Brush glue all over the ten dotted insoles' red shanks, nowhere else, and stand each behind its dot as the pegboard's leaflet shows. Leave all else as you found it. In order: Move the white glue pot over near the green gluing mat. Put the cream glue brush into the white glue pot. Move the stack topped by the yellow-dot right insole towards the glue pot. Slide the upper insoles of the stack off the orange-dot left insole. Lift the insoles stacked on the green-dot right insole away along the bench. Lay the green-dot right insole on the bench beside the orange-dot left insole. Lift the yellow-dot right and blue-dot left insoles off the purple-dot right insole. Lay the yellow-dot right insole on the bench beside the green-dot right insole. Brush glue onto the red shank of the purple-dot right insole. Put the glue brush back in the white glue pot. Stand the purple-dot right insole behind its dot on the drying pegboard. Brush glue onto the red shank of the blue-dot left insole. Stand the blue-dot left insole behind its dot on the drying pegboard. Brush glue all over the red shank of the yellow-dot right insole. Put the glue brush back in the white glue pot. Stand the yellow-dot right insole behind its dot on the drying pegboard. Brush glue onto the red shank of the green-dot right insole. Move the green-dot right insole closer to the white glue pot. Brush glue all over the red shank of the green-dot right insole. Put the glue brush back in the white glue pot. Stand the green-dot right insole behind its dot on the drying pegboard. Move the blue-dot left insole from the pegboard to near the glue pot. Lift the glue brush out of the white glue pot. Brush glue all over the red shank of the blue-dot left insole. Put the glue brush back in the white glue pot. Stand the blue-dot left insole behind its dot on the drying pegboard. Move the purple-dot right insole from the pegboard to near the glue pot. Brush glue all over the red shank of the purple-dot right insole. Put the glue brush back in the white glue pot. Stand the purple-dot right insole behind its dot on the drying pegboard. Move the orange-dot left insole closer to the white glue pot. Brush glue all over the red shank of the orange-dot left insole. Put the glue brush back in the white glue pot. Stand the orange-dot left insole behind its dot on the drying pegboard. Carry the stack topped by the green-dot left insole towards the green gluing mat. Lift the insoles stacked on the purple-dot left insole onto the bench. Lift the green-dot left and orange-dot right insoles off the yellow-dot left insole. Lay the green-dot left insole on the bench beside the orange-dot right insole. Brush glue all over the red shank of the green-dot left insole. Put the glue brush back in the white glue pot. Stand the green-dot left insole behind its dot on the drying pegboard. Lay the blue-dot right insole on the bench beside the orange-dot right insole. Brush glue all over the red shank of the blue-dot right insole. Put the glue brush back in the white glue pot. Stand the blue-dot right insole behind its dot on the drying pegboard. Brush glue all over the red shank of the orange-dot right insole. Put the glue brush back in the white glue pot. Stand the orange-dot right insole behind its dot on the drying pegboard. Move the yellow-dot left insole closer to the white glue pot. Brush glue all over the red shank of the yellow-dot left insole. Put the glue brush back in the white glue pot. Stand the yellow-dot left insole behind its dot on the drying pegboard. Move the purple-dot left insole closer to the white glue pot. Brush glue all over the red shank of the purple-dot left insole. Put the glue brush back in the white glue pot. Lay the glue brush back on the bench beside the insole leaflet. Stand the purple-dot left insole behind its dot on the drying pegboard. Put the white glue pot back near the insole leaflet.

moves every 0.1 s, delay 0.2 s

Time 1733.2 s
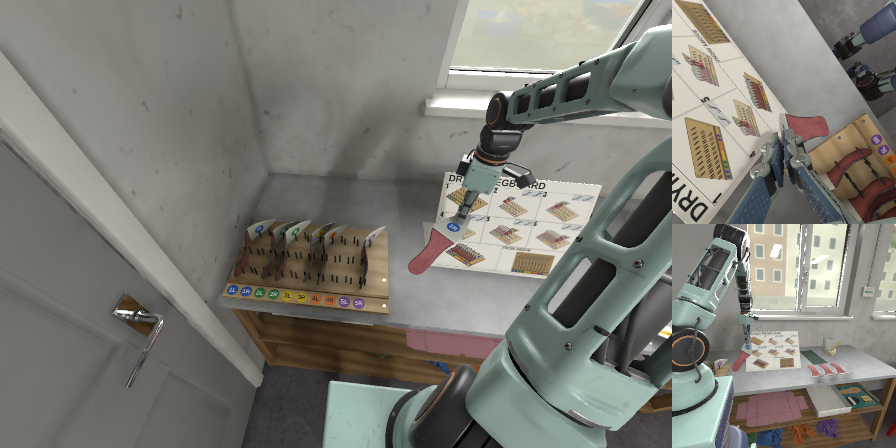C549 R584635370500600500452500412003e577521294 E506549

B500471500
B500469500
B501468500
B501466500
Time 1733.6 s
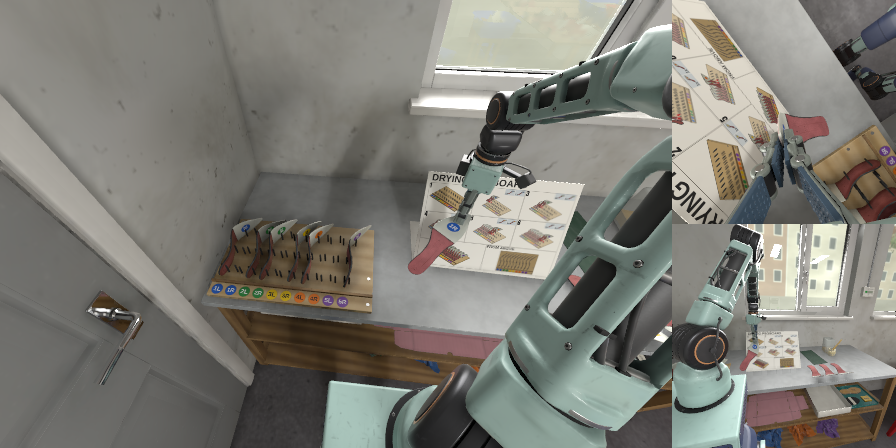C549 R584635370500600500452500412003e576521294 E506549

B500464501
B500463501
B501462500
B501462500
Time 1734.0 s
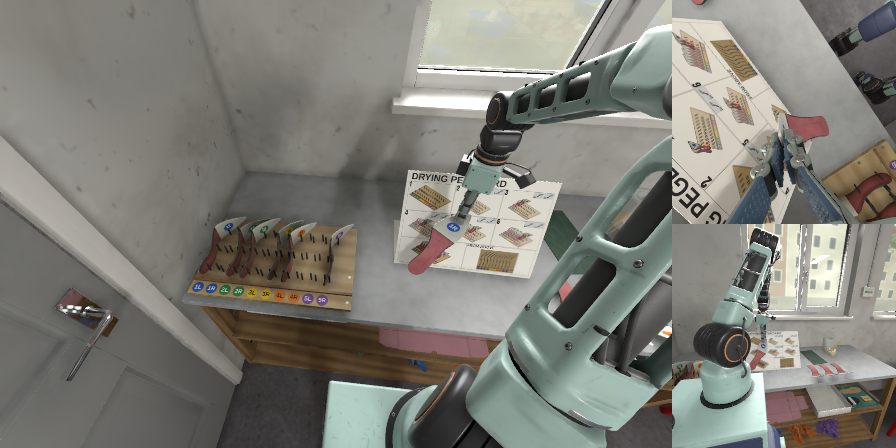C549 R584635370500600500452500412003e576521294 E506549

B500461500
B500462500
B500461500
B501461500
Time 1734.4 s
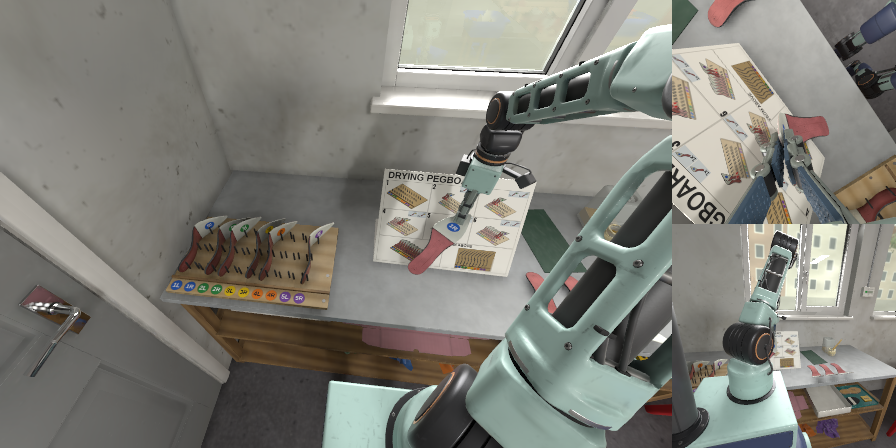C549 R584635370500600500452500412003e576521294 E506549

B501461500
B501462500
B500463500
B500464500
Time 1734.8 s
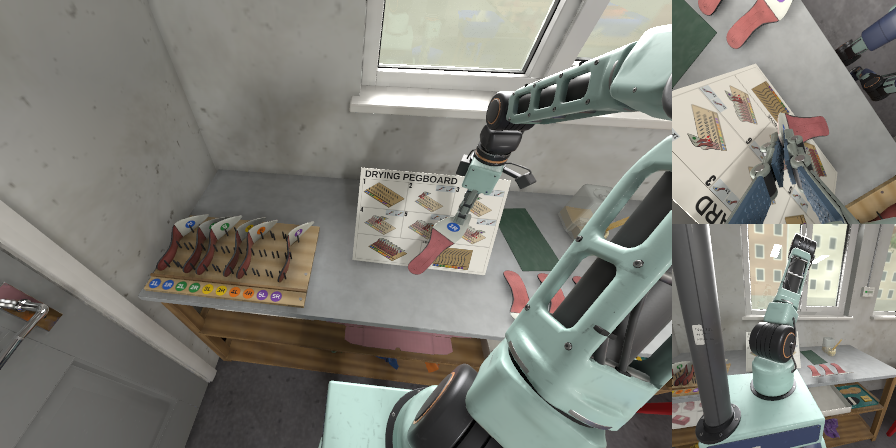C549 R584635370500600500452500412003e576521294 E506549

B500465500
B501467500
B501469500
B500470500
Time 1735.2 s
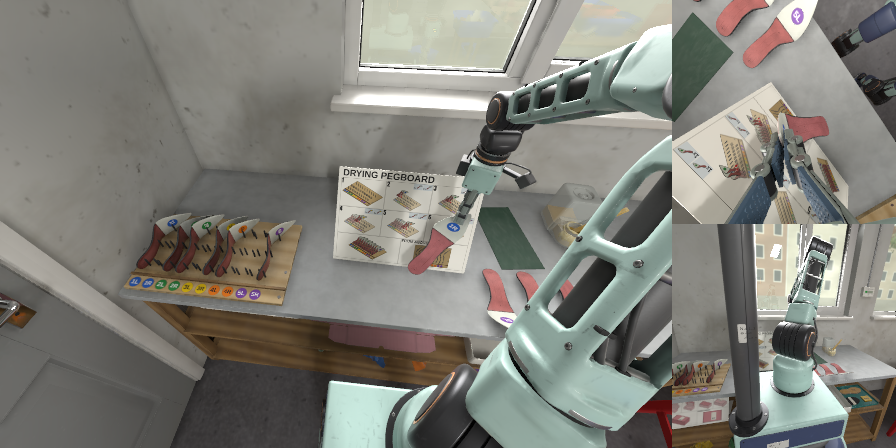C549 R584635370500600500452500412003e578521294 E506549

B500472501
B500475501
B500478500
B500480500
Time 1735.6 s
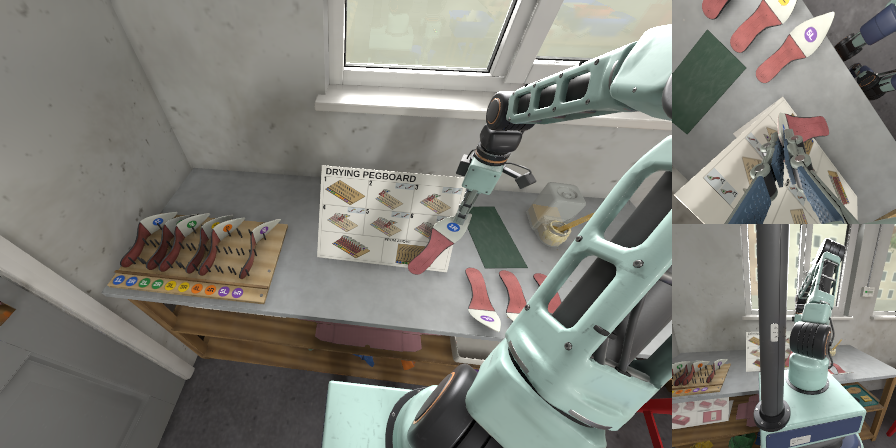C549 R584635370500600500452500412003e576521294 E506549

B501482500
B501485500
B500487500
B500490500
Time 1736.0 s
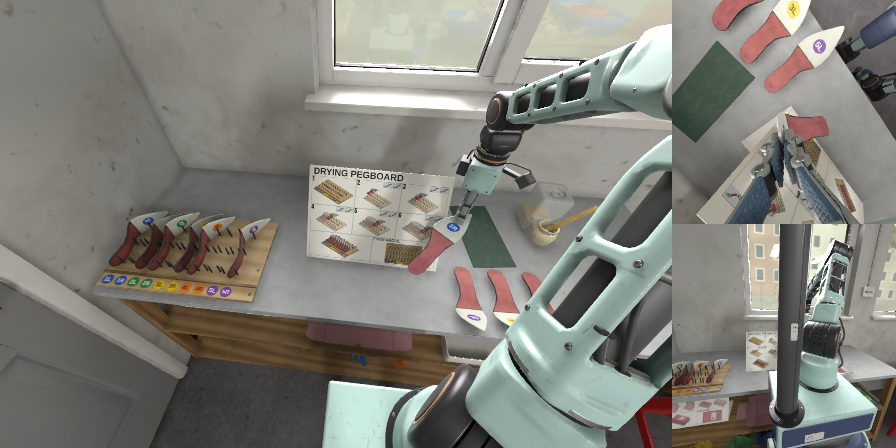C549 R584635370500600500452500412003e577521294 E506549

B500494500
B500497500
hold
hold
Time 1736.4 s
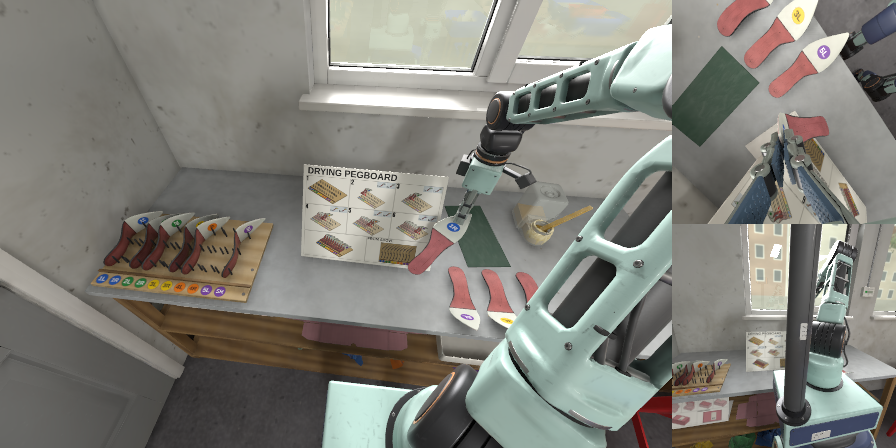C549 R584635370500600500452500412003e578521294 E506549

R506499496502505501500
R513498491503511502500
R524497483506518504500
R532499478508524506500
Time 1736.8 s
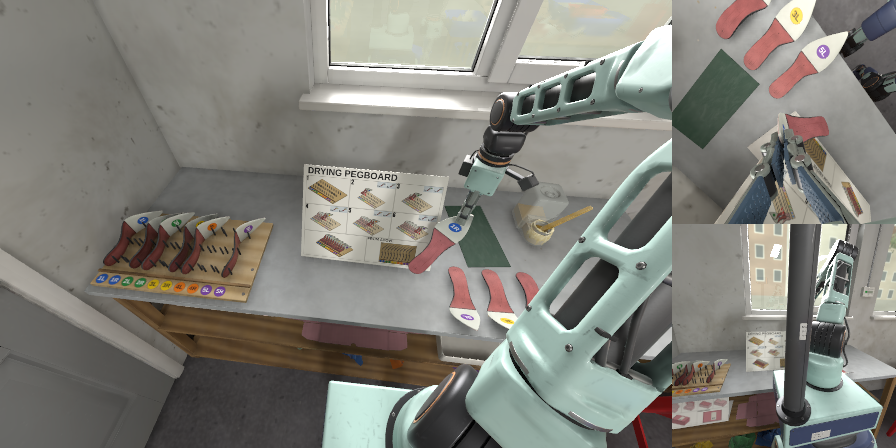C549 R586635369499600502448501415003e578521293 E506549

R537502474508529508500
R538504473507530509500
R538507474507529510500
R539509474507529511500
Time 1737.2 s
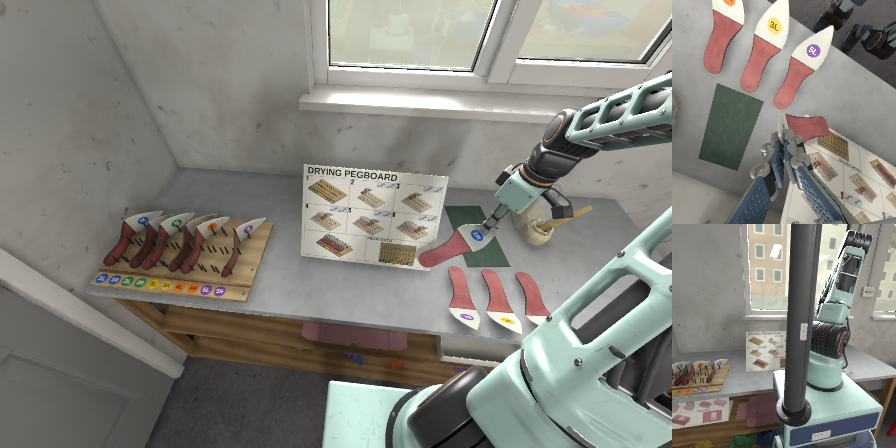C549 R600635360493599514419503441003e580517283 E506549

R539510474507529512500
R538512473506528513500
R537513473505527514500
R539515474505528515500
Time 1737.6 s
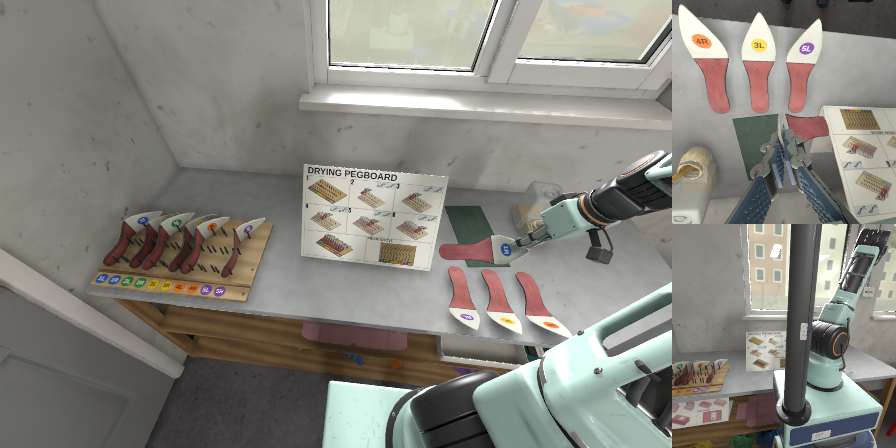C549 R617639349485594530402490481003e588518272 E506549

R539517474505527516500
R538518474504526517500
R538520473503526518500
R538522474503526519500e532533476
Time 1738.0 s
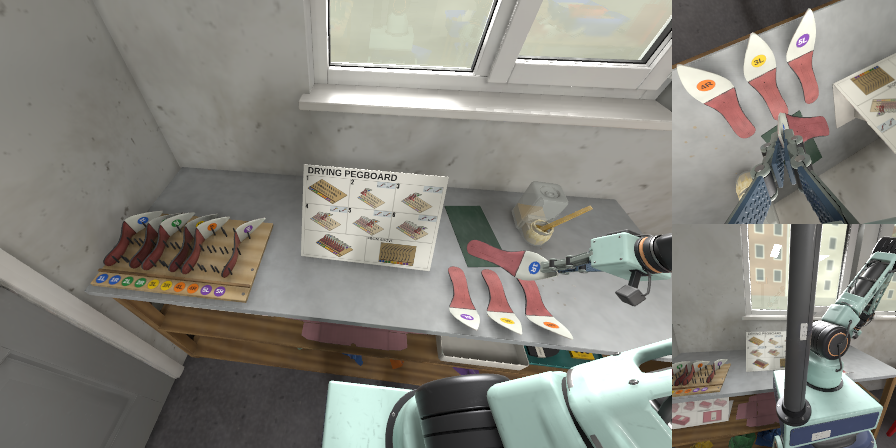C549 R635646338478587543408467521003e601525263 E506549

R538524474503525520500e532538477
R538526474502524521500
R537527474502523522500
R538529474501522522500
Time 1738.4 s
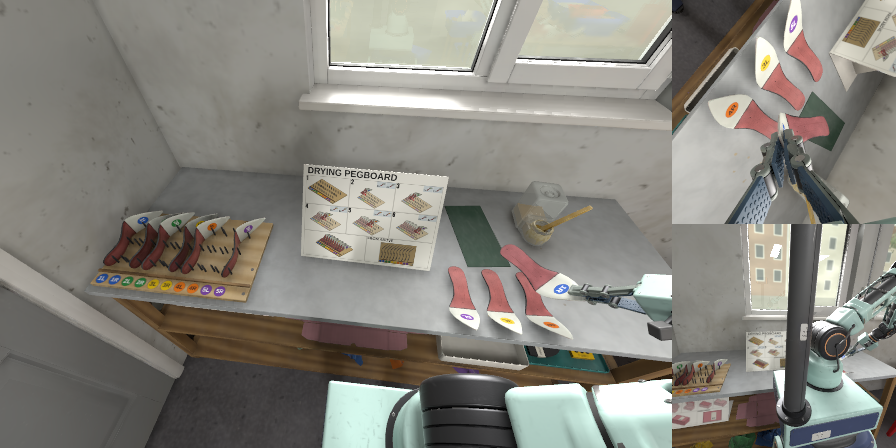C549 R650654328472579555432444547003e615539253 E506549

R538531474501521522500
R535532476501520522500
R528529480500516518500
R520525486500511513500
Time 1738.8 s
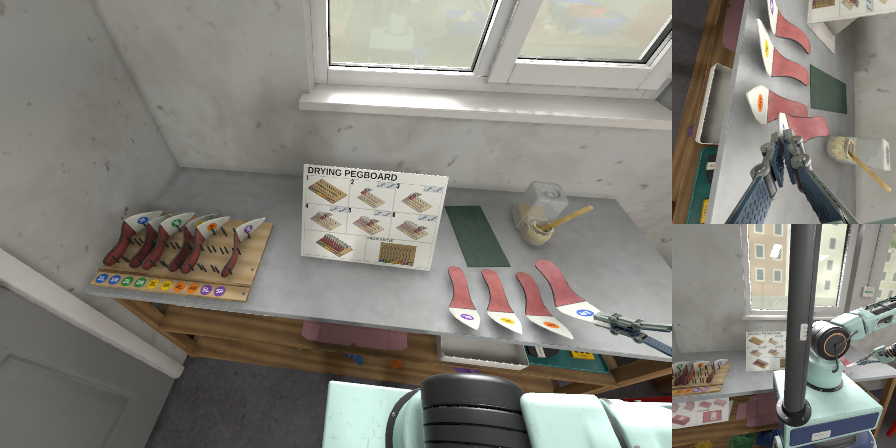C549 R669669315466566567480425563003e627562248 E506549

R511519493500506507500
R505516497500503503500
R502513500
R501511500
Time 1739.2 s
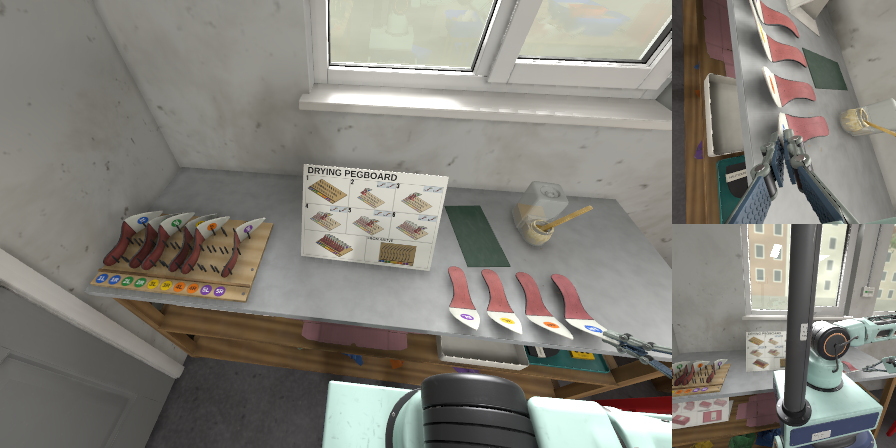C549 R676678310464560572502424565003e632583247 E506549

R500506500
R500502500
hold
hold
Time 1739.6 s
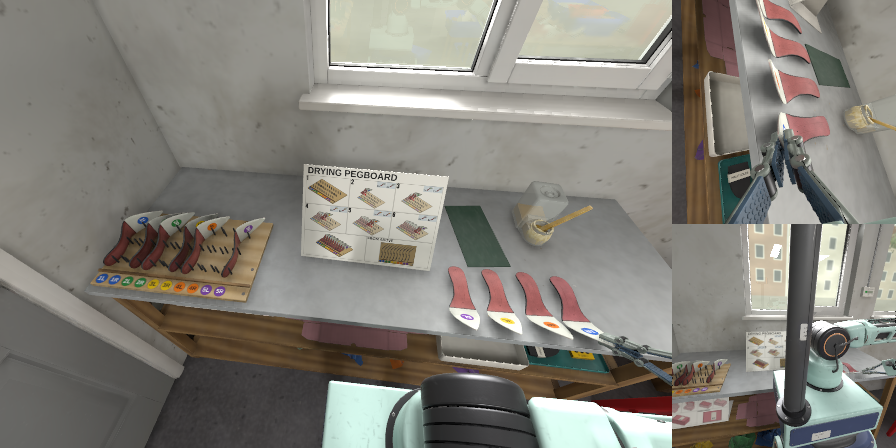C549 R677683310464559572503423564003e633587247 E506549

R500501501499500500518
hold
hold
hold
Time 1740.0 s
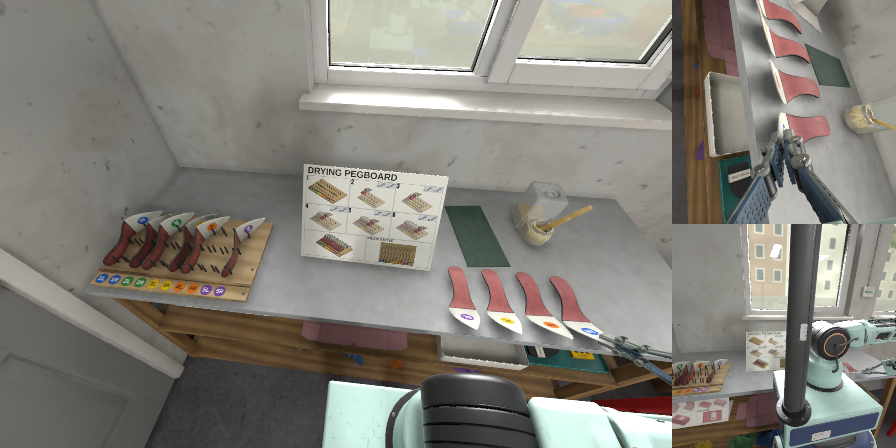C549 R677683310464559572503424565003e633587247 E506549

hold
hold
R500500500
hold
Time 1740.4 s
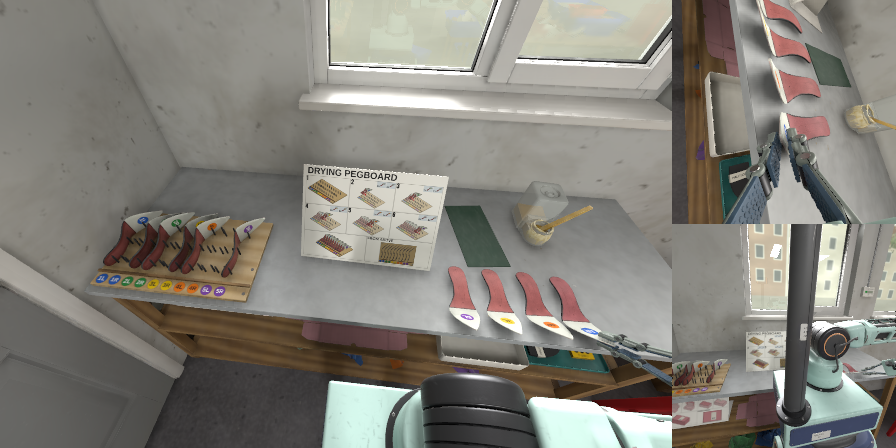C549 R677683310464560572503424565018e633587248 E506549

R501499499
R503496495
R505492490
R510486484
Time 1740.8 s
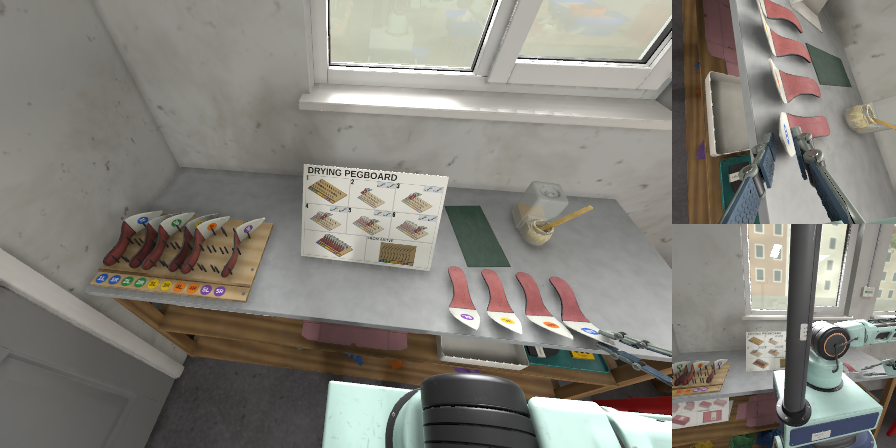C549 R677683310464560572503424565024e633587248 E506549

R516481481
R525475486
R529471493
R509472500
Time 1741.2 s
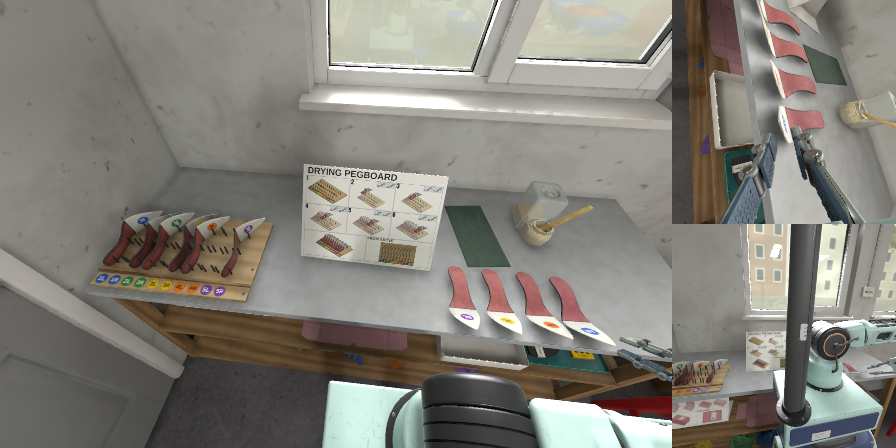C549 R683676303465560572503424565024e633587246 E506549

R485474503
R478479502
R481489501
R489497501
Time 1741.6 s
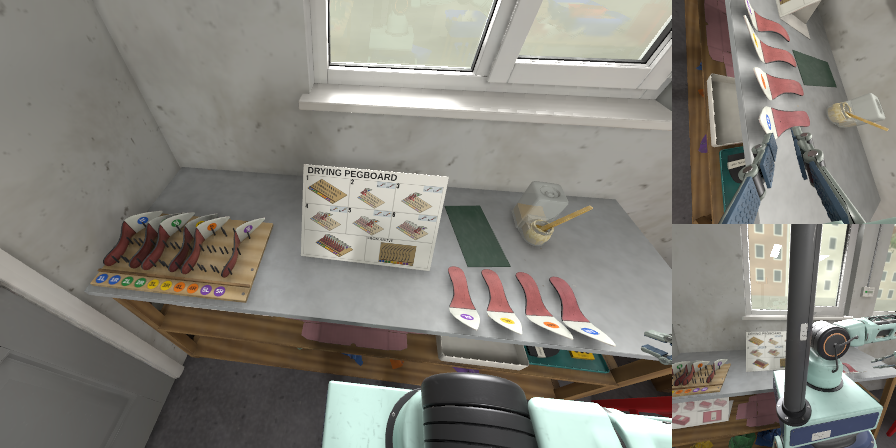C549 R684663303465560572503424565024e633582246 E506549

hold
hold
hold
hold
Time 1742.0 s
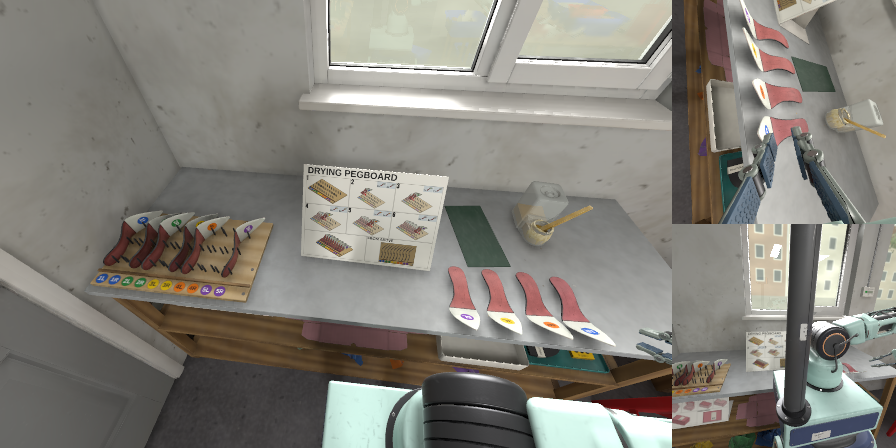C549 R680662303465560572503424565024e631573244 E506549

B500499500
B500496500
B500493500
B500491500
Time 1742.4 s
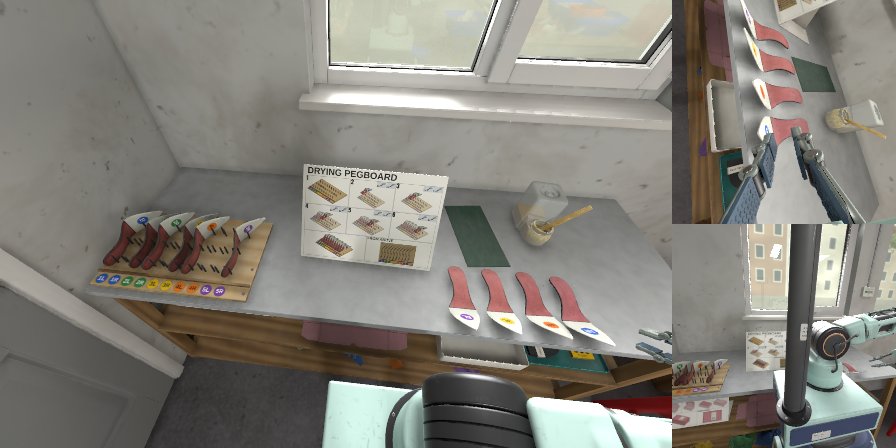C549 R680662303464560572503424565024e631574244 E506549

B500488500
B500485500
B500482500
B500480500
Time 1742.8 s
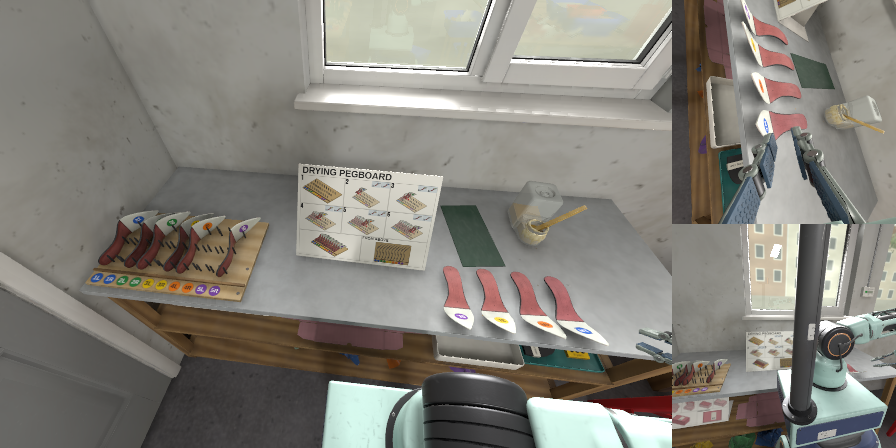C549 R680662303464560572503424565024e630574244 E506549

B500477500
B500476500
B500473500
B500471500
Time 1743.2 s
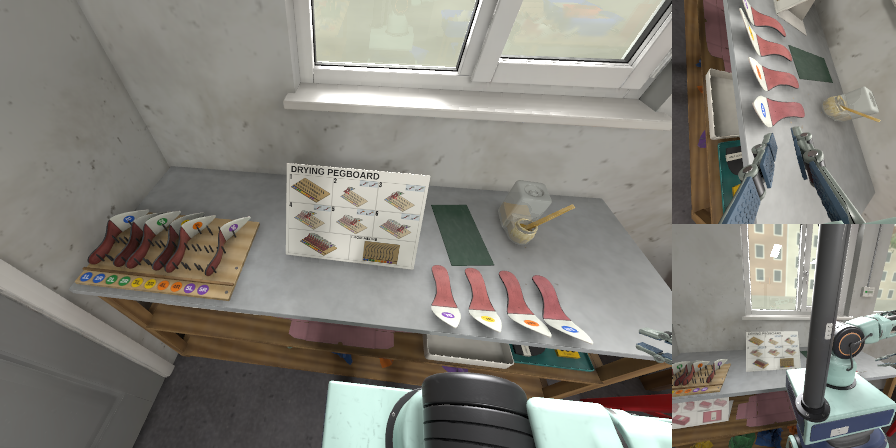C549 R680662303464560572503424565024e629574244 E506549

B500469499
B500467499
B500466500
B499465500
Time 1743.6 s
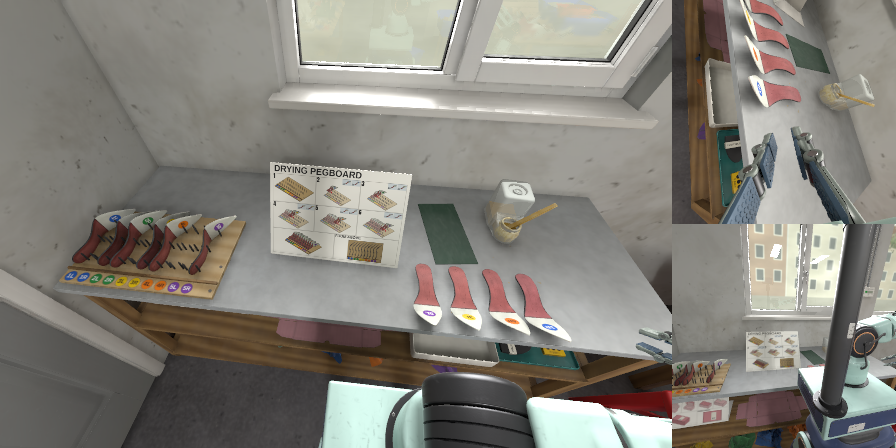C549 R680662303464560572503424565024e629574244 E506549

B499463500
B500462500
B500462500
B500462500
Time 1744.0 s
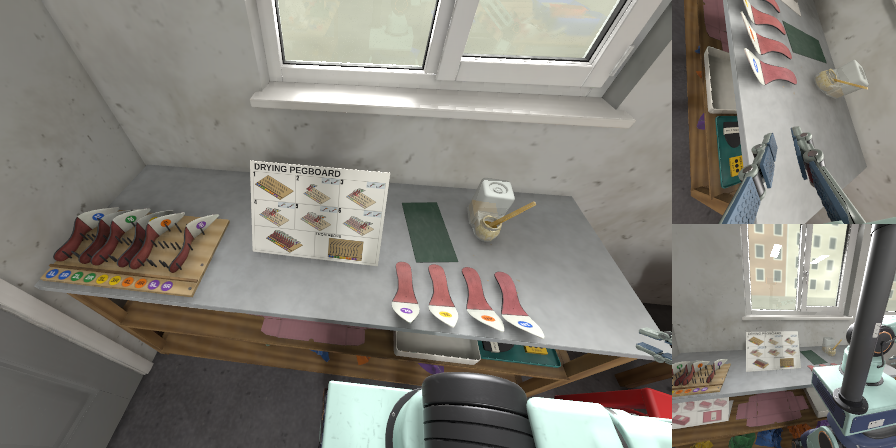C549 R680662303464560572503424565024e629574244 E506549

B500461500
B500460500
B500461499
B500462499
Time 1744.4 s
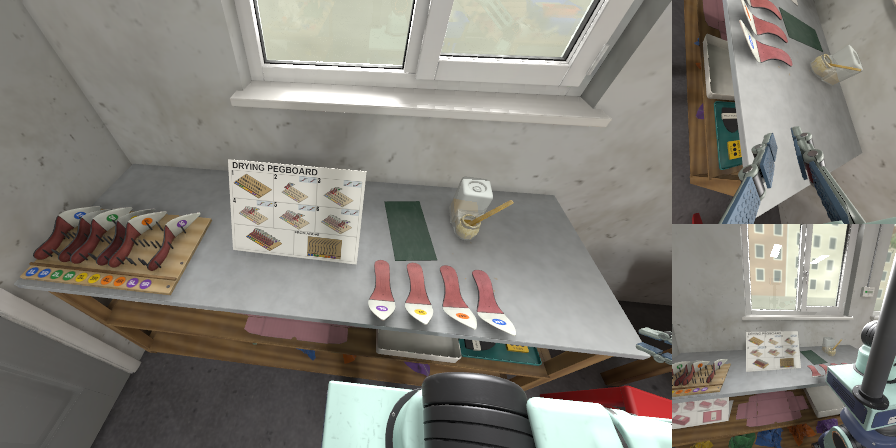C549 R680662303464560572503424565024e628574244 E506549

B500462500
B500463500
B500464500
B500464500
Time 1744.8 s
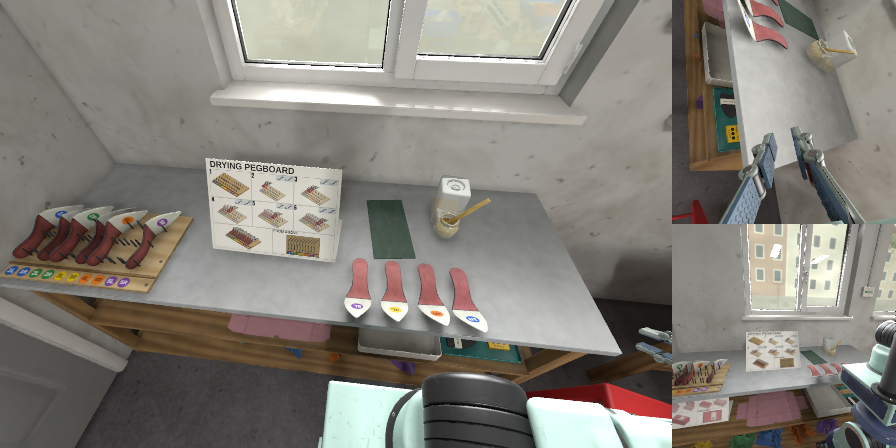C549 R680662303464560572503424565024e628574244 E506549

B500466500
B500468500
B500470500
B499472500
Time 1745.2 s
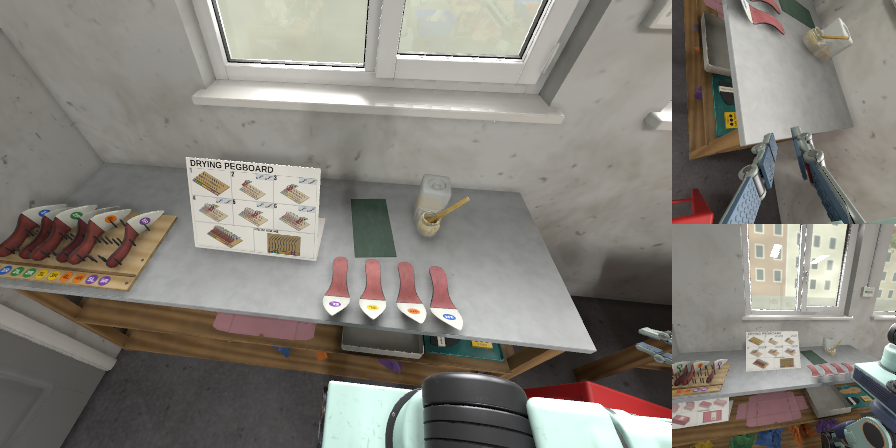C549 R680662303464560572503424565024e629574244 E506549

B499474500
B500476500
B500478499
B500481499
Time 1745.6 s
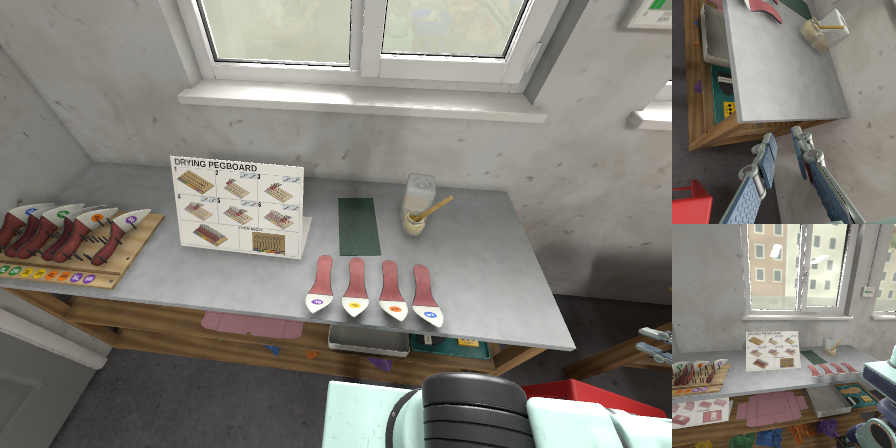C549 R680662303464560572503424565024e629574244 E506549

B500483500
B500486500
B500489500
B500492500
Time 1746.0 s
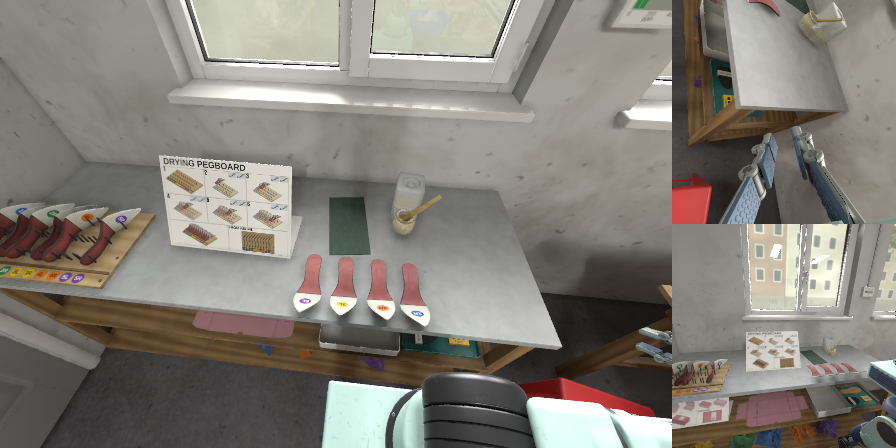C549 R680662303464560572503424565024e630574244 E506549

B500495500
B500497500
hold
hold
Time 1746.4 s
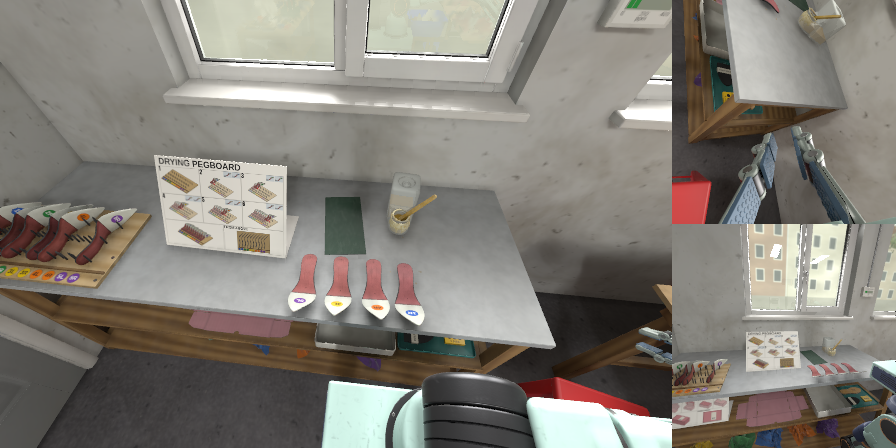C549 R680662303464560572503424565024e630574244 E506549

R494496506499500500500
R487490515497500500522
R477484528493500499500
R468480537491500498500
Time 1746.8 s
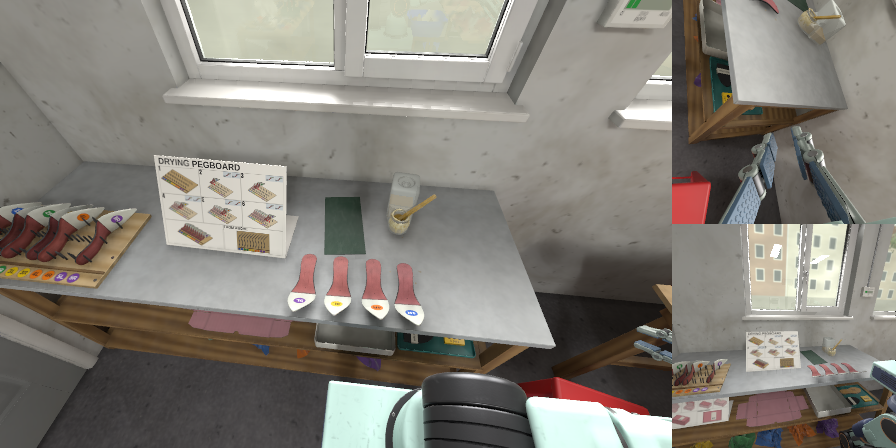C549 R678661305464560571503425566024e630572244 E506549

R462479543490500498500
R460479546489500499500
R460482546488500499500
R460484547489500498500
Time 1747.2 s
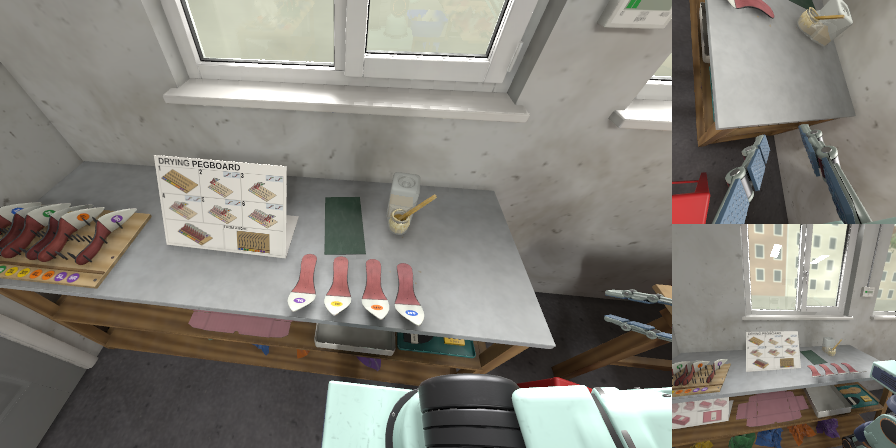C549 R663652321466571562502434575046e623551253 E506549

R458485548489500498500
R458486547489500499500
R459489547489501498500
R459491549489501498500
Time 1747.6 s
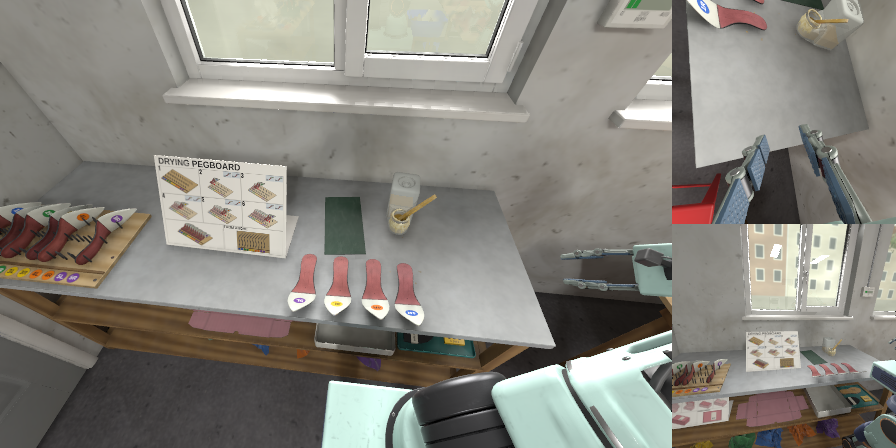C549 R645645342469581549500448586046e610535269 E506549

R457492549489500498500
R458494548489500498500
R459496548489501497500
R458498549489501497500
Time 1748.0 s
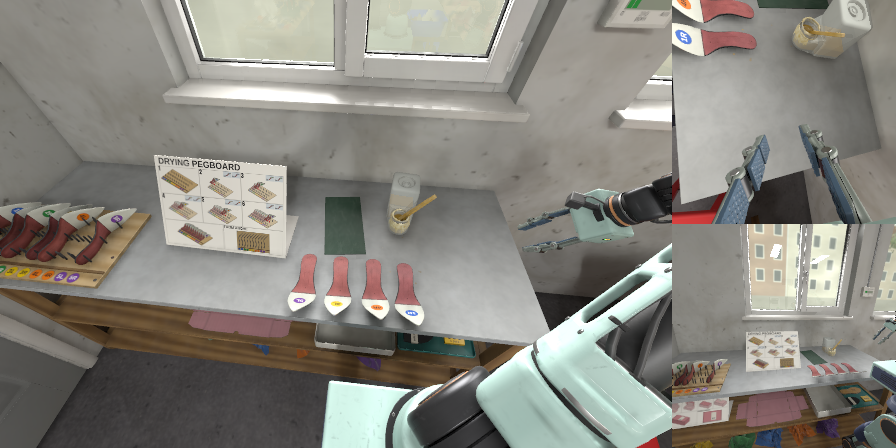C549 R626642362472590534499464593046e596528285 E506549

R457500549489501497500
R458502548489502497500
R457504548489502497500
R457506548489501497500
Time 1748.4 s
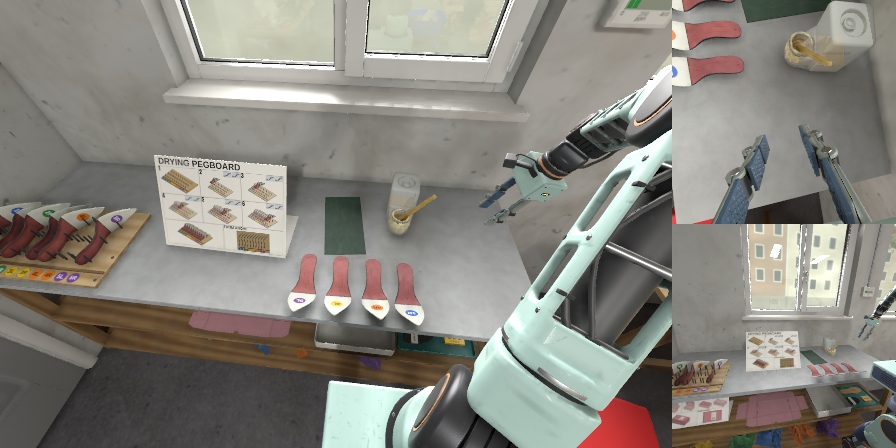C549 R607641383477596518499481598046e584530303 E506549

R459509547490501497500
R462511543491501497500
R472510532494501497500
R483507520497501498500
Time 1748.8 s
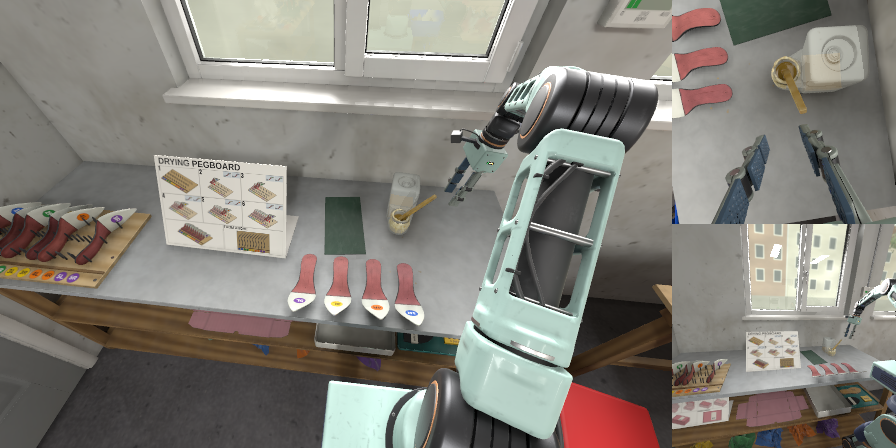C549 R588644404482598502501498600046e573543322 E506549

R492502509
R498501503500500500500
hold
hold
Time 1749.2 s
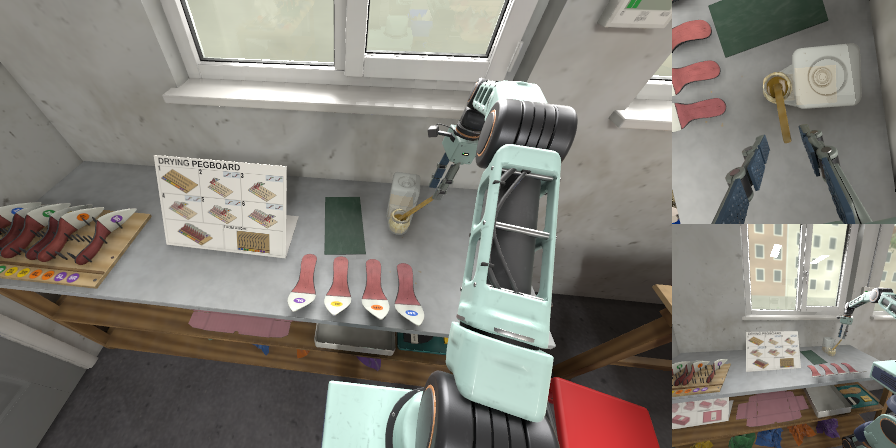C549 R581647411484599497501503600046e567555332 E506549

R501506501500501500490
R501512501500503500500
R499518501
R497519500
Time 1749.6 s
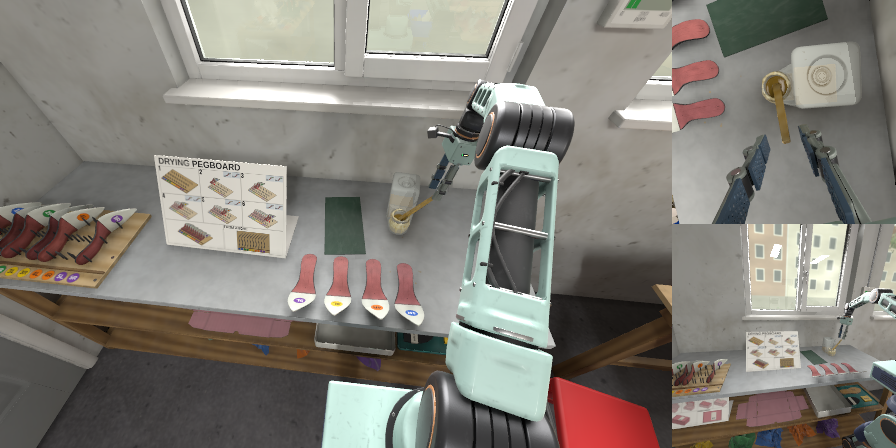C549 R581649411484599497503504600040e567556332 E506549

R497518500
R498515500
R499508500500500500500
R499503499
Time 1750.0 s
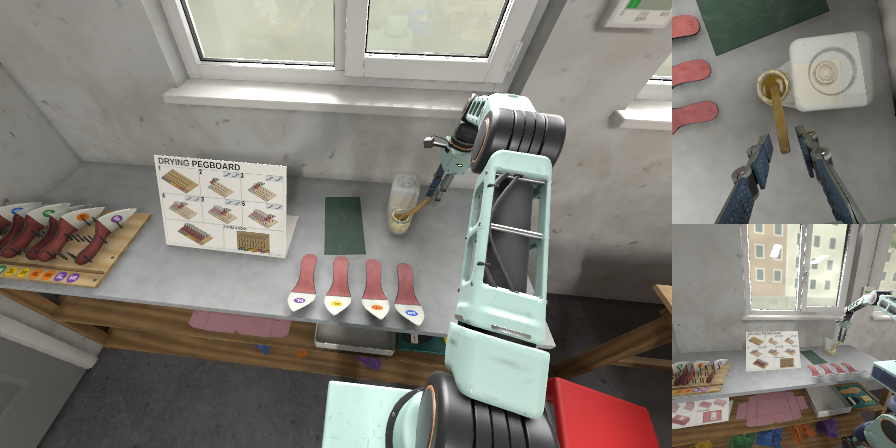C549 R581656411484599497504504600036e567559333 E506549

hold
hold
hold
R500499500500500500474
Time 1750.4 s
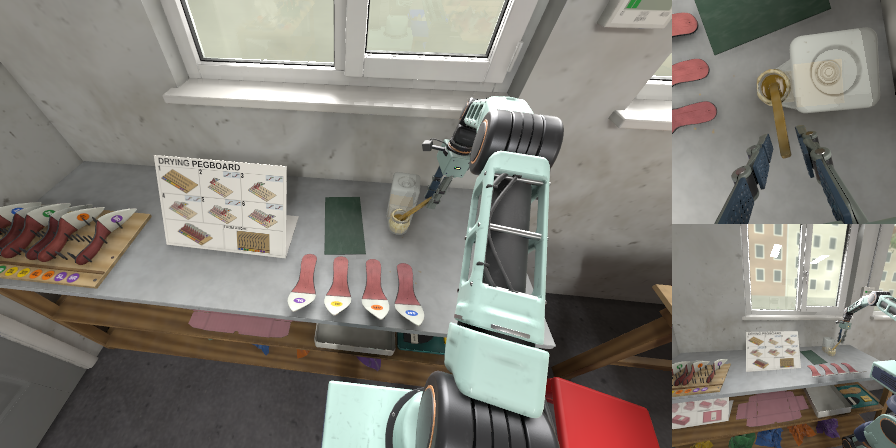C549 R580658411484599497504504600036e567559334 E506549

hold
R500500500
hold
hold
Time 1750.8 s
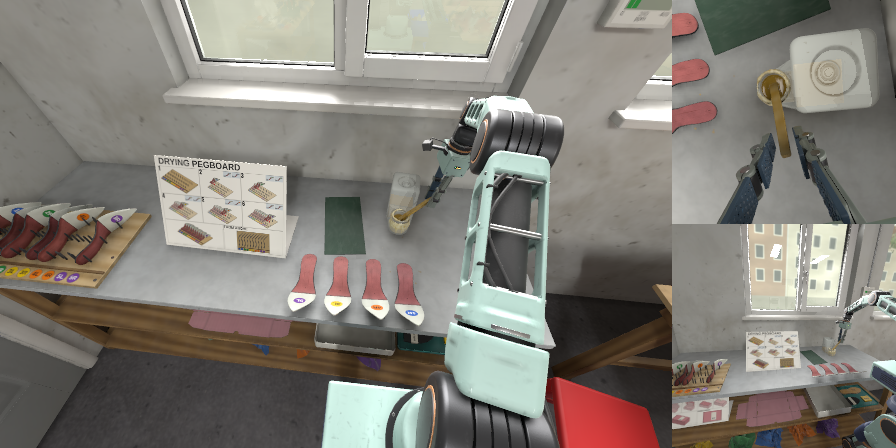C549 R580658411484599497504504600022e567559334 E506549

hold
hold
R500500500500500500496
hold
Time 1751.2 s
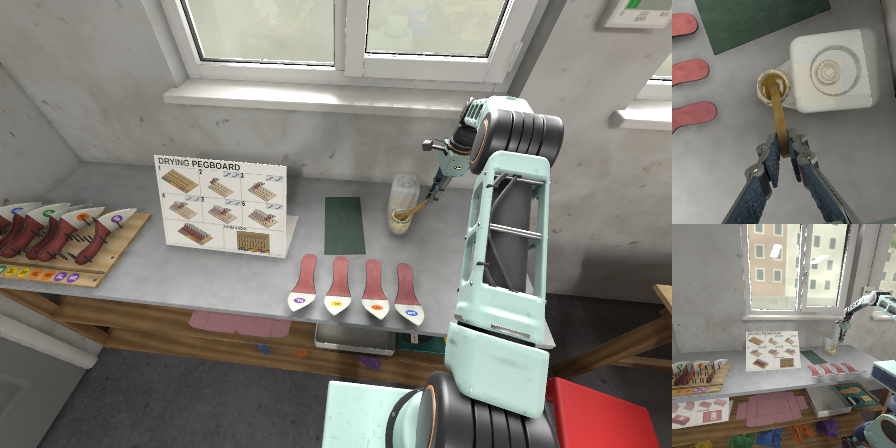C549 R580658411484599497504504600013e567559334 E506549

hold
hold
hold
R496496500500499496500
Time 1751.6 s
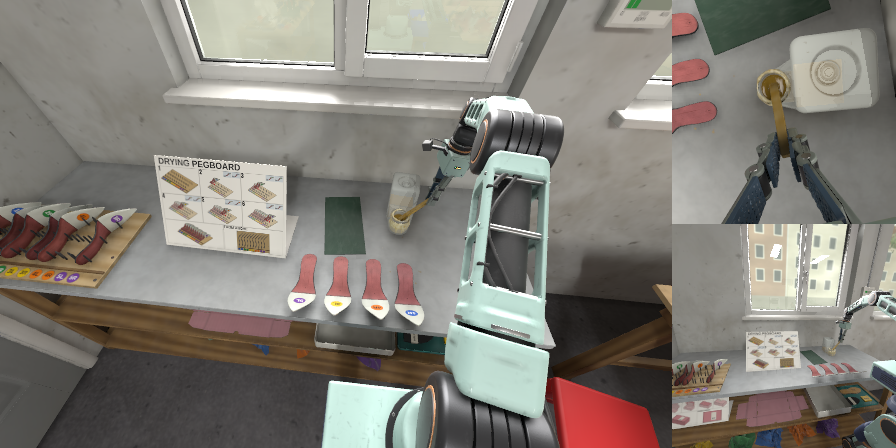C549 R580658411484599497504504600013e567559334 E506549

R493491500501499493500
R490486500501498490500
R489486499501498489500
R489486500501498489500
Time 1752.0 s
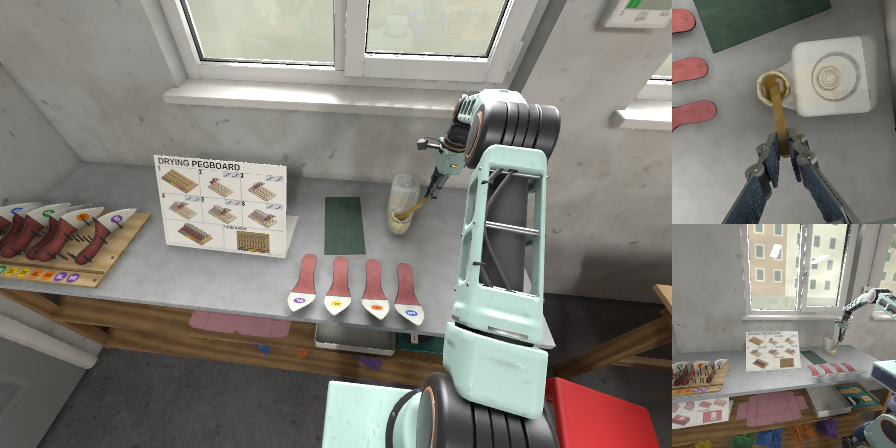C549 R578655411491600498503502600013e564556333 E506549

R489485500501498489500
R490483499501498489500
R492480499500499490500
R494477500500500491500
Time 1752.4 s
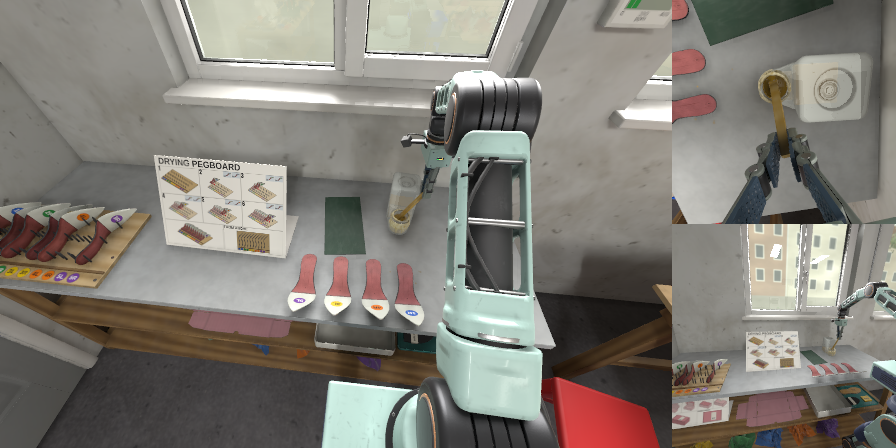C549 R574650411506600500500500600013e552548331 E506549

R496476500500500492500e487491495
R497481500500500494500e491494496
R497488500500500496500e494497498
R498494500499500498500
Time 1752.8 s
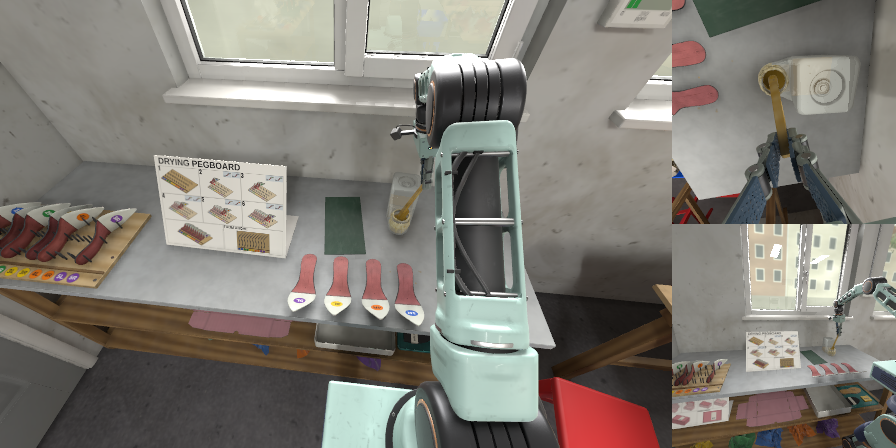C549 R571639410522598501499499600013e544542328 E506549

R499497500499500499500
R499498500500500499500
R499498500
R499497500
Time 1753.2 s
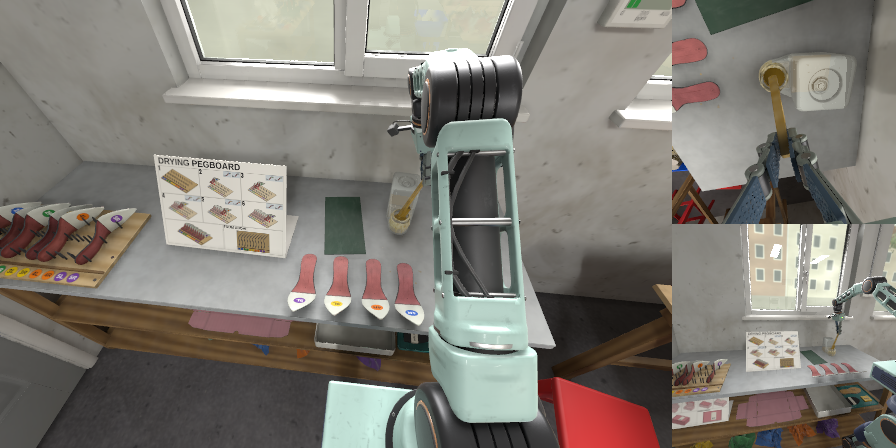C549 R570636410525597500499500600013e542541327 E506549

R499498500
R499498500500500499500
R499498500
R499498500
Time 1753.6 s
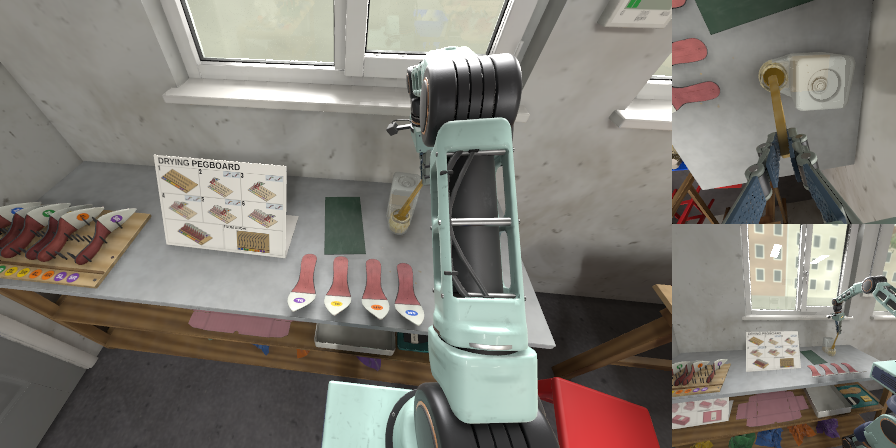C549 R570636410525597500499500600013e542541327 E506549

R499498500
R499497500500500499500
R499497500
R499498500
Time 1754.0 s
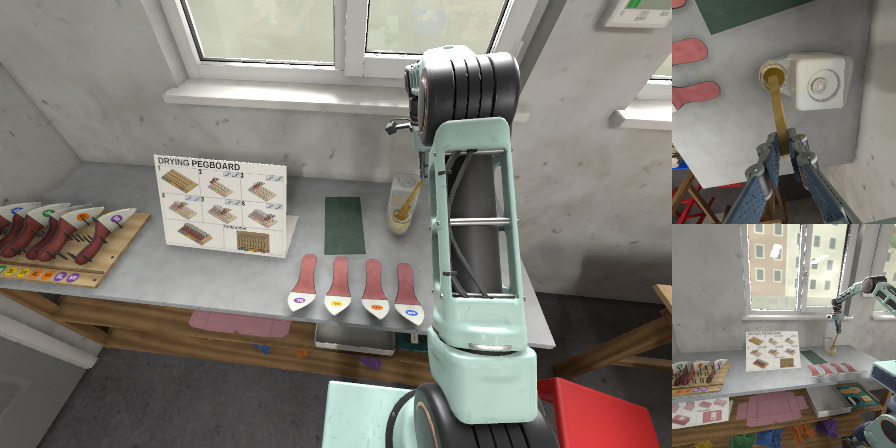C549 R569635410526597500499500600013e541541327 E506549

R500498500500500499500
R499498500
R498498500
R499498500
